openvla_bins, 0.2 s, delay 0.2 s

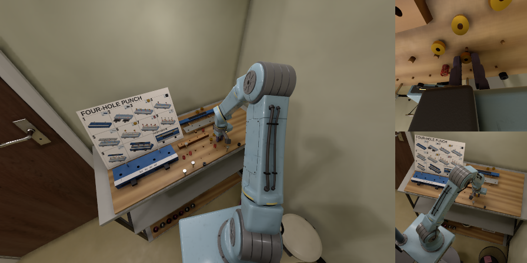R 120 47 813, -1 71 70, 86 -36 37, 18. Head -12 45. Camera 641, 0 -71 -71

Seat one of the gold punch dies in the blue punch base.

122 116 112 128 128 128 0 128 128
